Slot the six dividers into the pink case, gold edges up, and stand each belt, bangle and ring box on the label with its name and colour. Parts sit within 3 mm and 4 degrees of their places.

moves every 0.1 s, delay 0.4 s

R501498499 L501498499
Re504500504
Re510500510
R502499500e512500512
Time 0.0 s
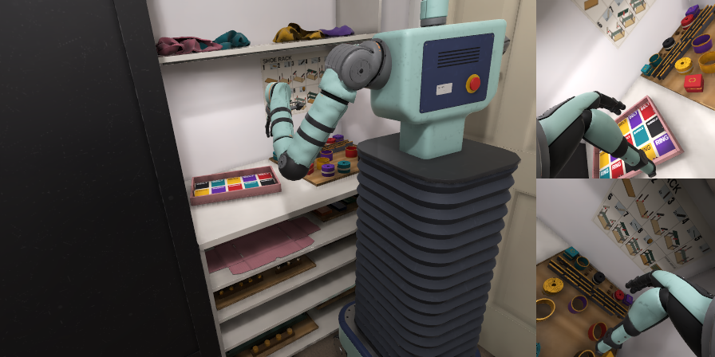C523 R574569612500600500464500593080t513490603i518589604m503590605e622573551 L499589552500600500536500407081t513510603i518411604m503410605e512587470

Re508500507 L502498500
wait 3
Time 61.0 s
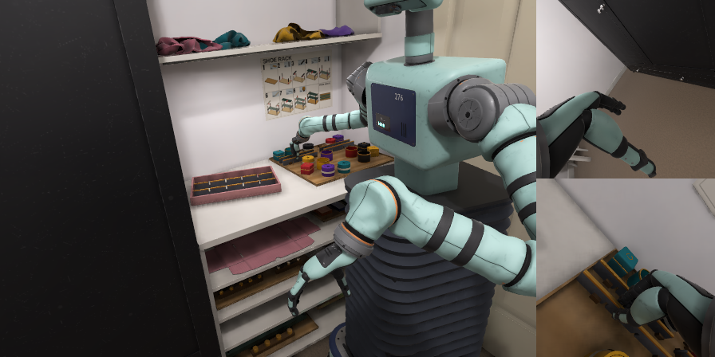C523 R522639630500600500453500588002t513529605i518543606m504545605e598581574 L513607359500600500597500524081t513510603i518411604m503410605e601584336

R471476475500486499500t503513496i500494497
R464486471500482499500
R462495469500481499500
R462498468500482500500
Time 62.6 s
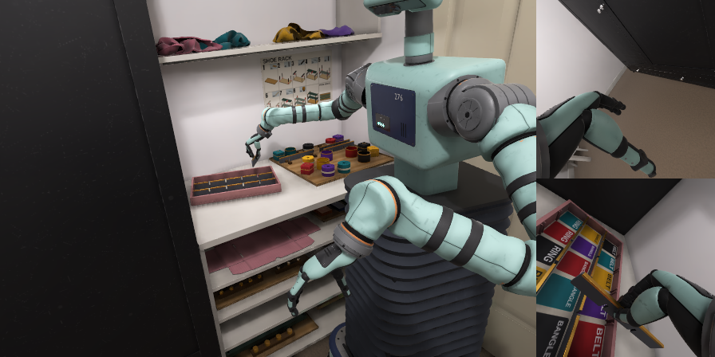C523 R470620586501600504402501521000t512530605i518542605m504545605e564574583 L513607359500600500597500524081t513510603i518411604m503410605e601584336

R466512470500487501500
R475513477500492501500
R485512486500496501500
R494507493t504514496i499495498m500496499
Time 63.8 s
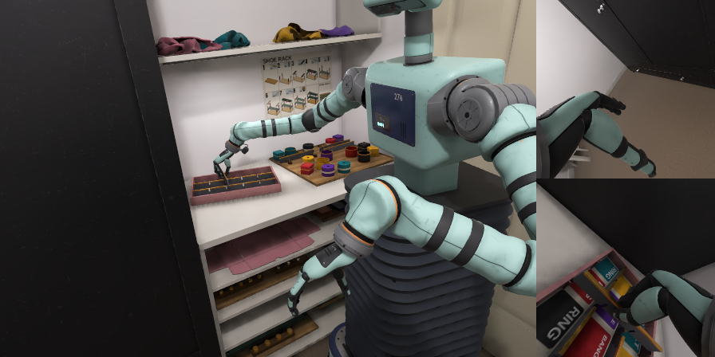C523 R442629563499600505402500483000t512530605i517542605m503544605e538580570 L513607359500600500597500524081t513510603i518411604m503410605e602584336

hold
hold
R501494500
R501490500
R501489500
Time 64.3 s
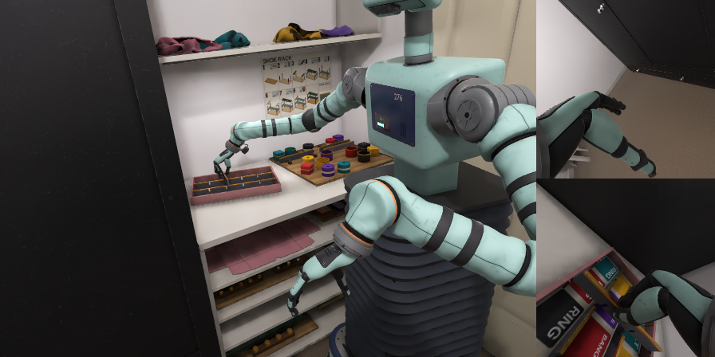C523 R443629563499600505402500483000t513530605i517542605m503544605e538580570 L513607359500600500597500524081t513510603i518411604m503410605e602584336

R501490500
hold
hold
hold
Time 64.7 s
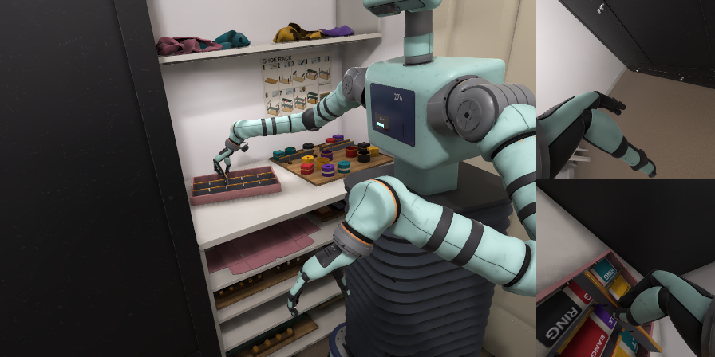C523 R442626563499600505402500483000t513530605i517542605m503544605e538579571 L513607359500600500597500524081t513510603i518411604m503410605e602584336

R501501499502502501500
R502503498504504501500
R502504497506505502500
R501505496506506502500
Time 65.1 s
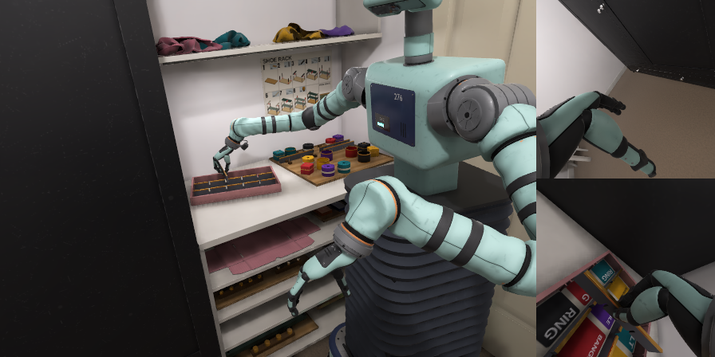C523 R442625563499600505401500483000t513530605i517542605m503544605e538578572 L513607359500600500597500524081t513510603i518411604m503410605e602584336

R501505496505505502500
R501504497504503501500
R501501499503502501500
R501499500
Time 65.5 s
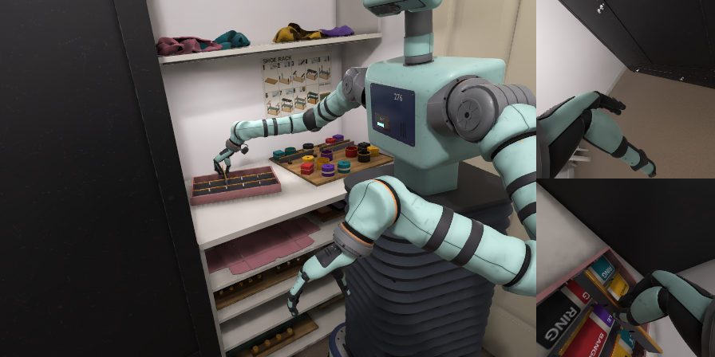C523 R443627562497599513400499490000t513530605i517542605m503544605e539581571 L513607359500600500597500524081t513510603i518411604m503410605e602584336

hold
hold
R501502500500499499500
R501506500499498499500
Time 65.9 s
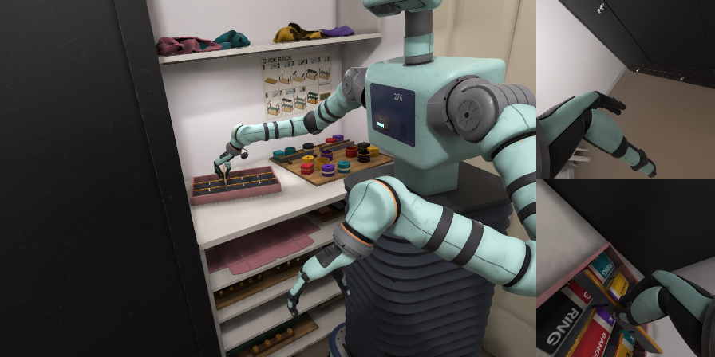C523 R443629562496598517400497494000t513530605i517542605m503544605e540582570 L513607359500600500597500524081t513510603i518411604m503410605e602584336

R501507500
R502506500
R502503500
hold
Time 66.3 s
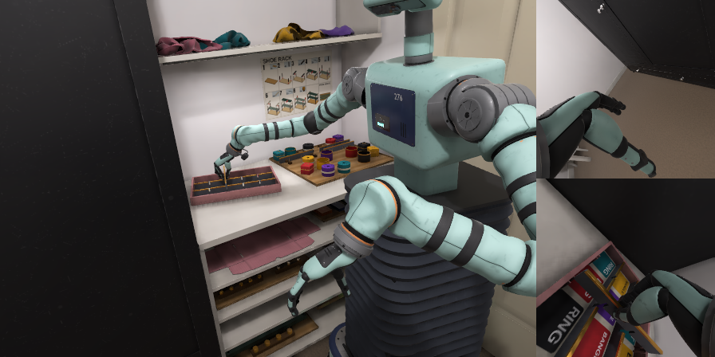C523 R443631562497599517400498492000t513530605i517542605m503544605e539582569 L513607359500600500597500524081t513510603i518411604m503410605e602584336

hold
R500503500
R500508500
R501510500
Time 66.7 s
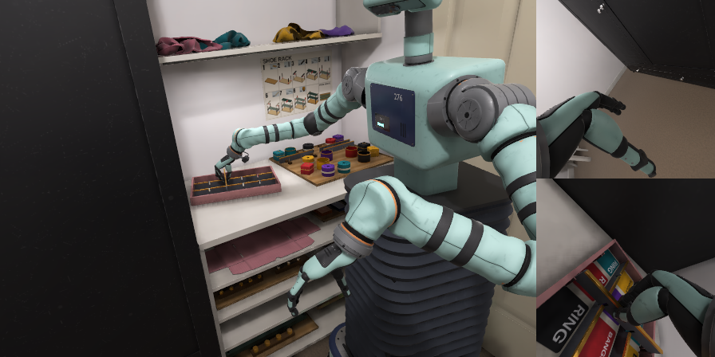C523 R443633562497599516400498492000t513530605i517542605m503544605e540583569 L513607359500600500597500524081t513510603i518411604m503410605e602584336

R501509500
R501504500
R501500500
hold
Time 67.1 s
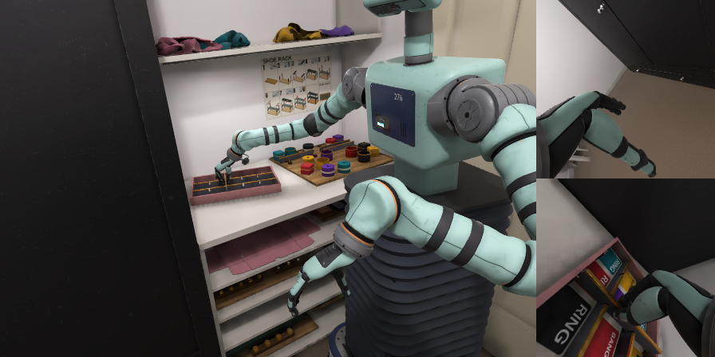C523 R443636562497599516400498492000t513531605i517542605m503544605e539584568 L513607359500600500597500524081t513510603i518411604m503410605e602584336

hold
R501499500t502511496i500496498
Rt501504499i500499500m500499500
R501499500t500499500i500501500m500501500
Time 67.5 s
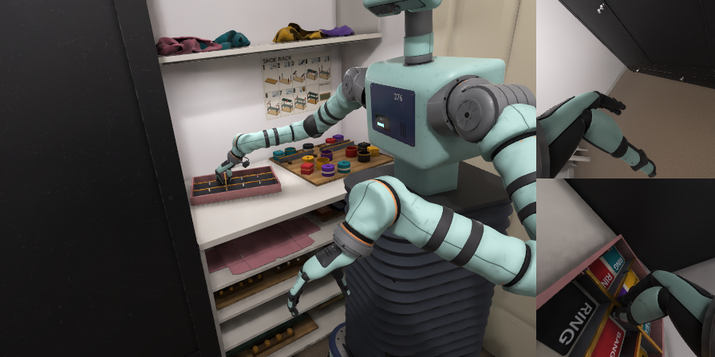C523 R443638562497599516400498492000t513531605i517542606m503544605e539585567 L513607359500600500597500524081t513510603i518411604m503410605e602584336

Rt500499500m500502500
Rt500498500i500502501m500502500
Rt500498500i500504501m500503500
Rt501495500i500506500m500506500
R501497500t501495499i500511499m500507500
R501490500t500498499i500510499m500505500
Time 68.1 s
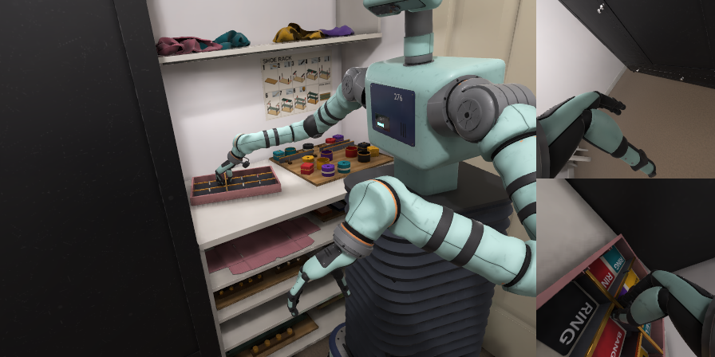C523 R443638562497599516400498492004t512528605i517543606m503546605e539585567 L513607359500600500597500524081t513510603i518411604m503410605e602584336

R501483500i500507500
R501480500t500502500i500502500
R501481499
R501487499t500501500
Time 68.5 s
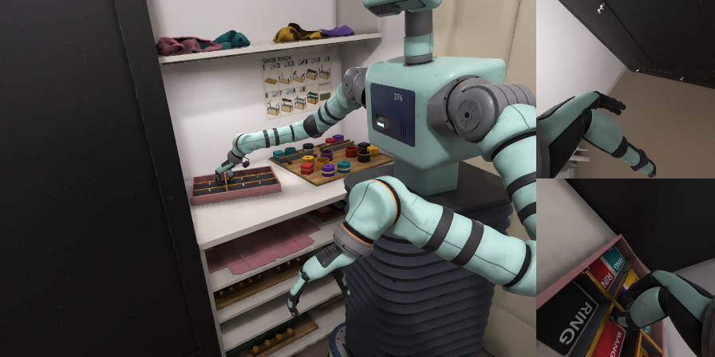C523 R443637562497599516400498492015t513524605i517551605m503552605e539585568 L513607359500600500597500524081t513510603i518411604m503410605e602584336

hold
hold
hold
R507498505500502500500
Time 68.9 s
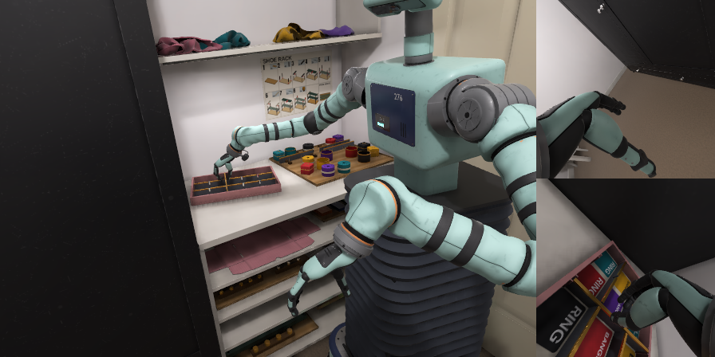C523 R443630562497599516400498492015t513525605i517553605m503553605e539582570 L513607359500600500597500524081t513510603i518411604m503410605e602584336

R516498511500504500500
R527498518499506500500e524500511
R535497524499508500500e532498514
R540497528499510500500e537495515
R542497529498511500500
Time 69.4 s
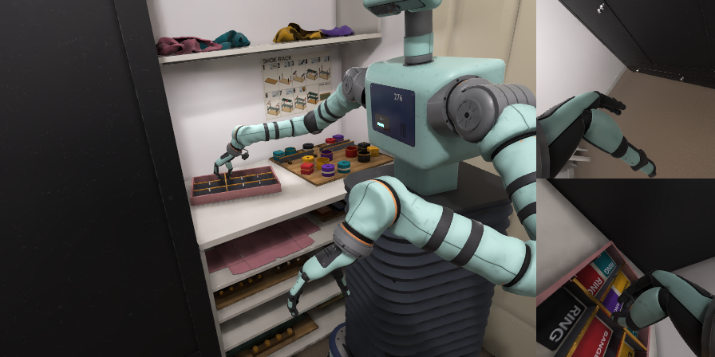C523 R445630563497599516400498494015t513525605i517553605m503553605e543582572 L513607359500600500597500524081t513510603i518411604m503410605e602584336

R543497530498511500500
R543497530499510500500
R543497529499510500500
R543498529499511499500
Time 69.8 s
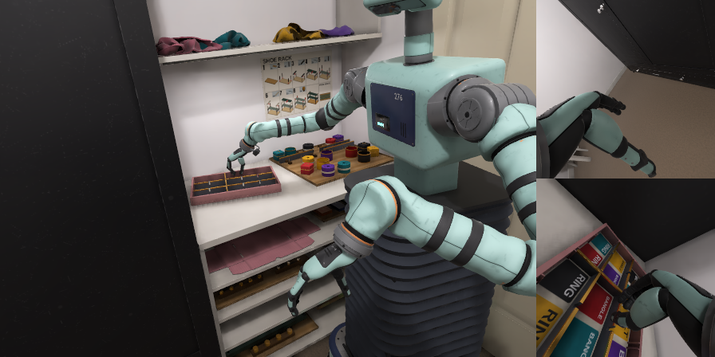C523 R460629574499599515400498507015t513525605i517553605m503553605e559580578 L513607359500600500597500524081t513510603i518411604m503410605e602584336

R543498530499511499500
R543498530498511500500
R543497530499511500500
R543497530499511500500
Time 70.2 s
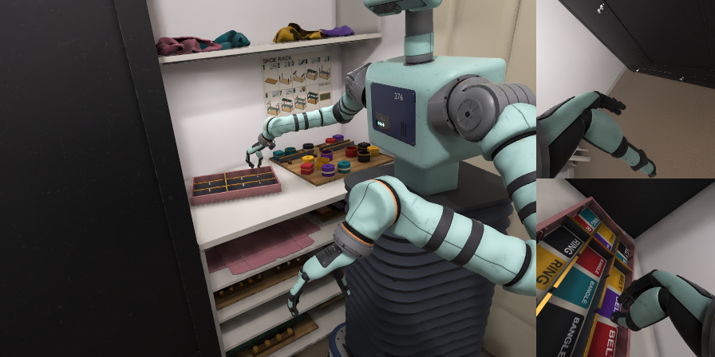C523 R479628588501599512403498523015t513525605i517553605m503553605e577575582 L513607359500600500597500524081t513510603i518411604m503410605e602584336

R543497529499511501500e533494493
R543497529499510500500e531494492
R543497530499510500500
R543498530499511500500
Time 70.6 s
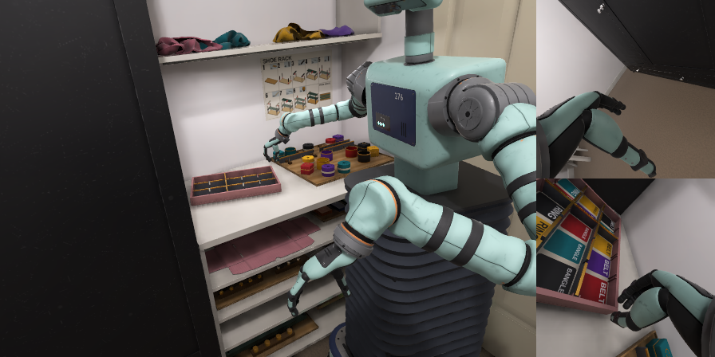C523 R498628602503600509408499539015t513525605i517553605m503553605e593571582 L513607359500600500597500524081t513510603i518411604m503410605e602584336

R543498530499511500500
R542497529499511501500
R543497529499511501500
R543497530499511501500e516498491
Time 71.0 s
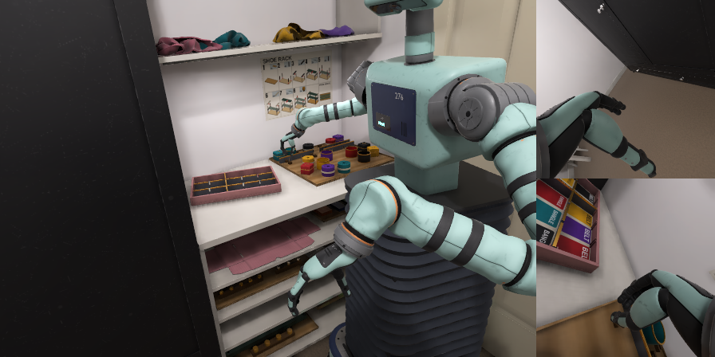C523 R517627615503600506416499554015t513525605i517553605m503553605e606567578 L514607359500600500597500524081t513510603i518411604m503410605e602584336

R543497530499511500500e513506489
R543497529499510500500e510509489
R543498529500510501500e507509491
R542499529500511501500e505504494
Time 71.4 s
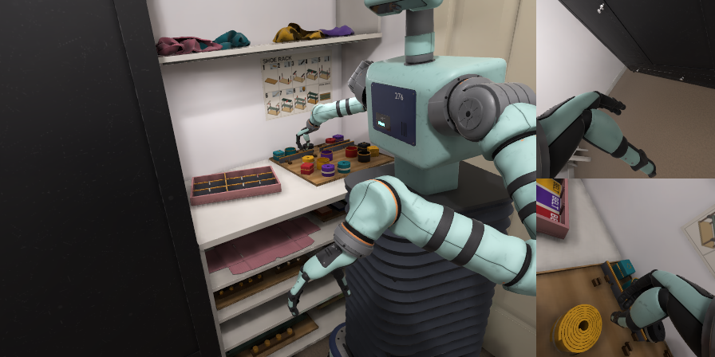C523 R537626629503600504426499567015t513525605i517553605m503553605e615564575 L514607359500600500597500524081t513510603i518411604m503410605e602584336

R542499529499511501500e502501498
R542500530499510501500e499499501
R541503529500509500500
R538506526500507500500
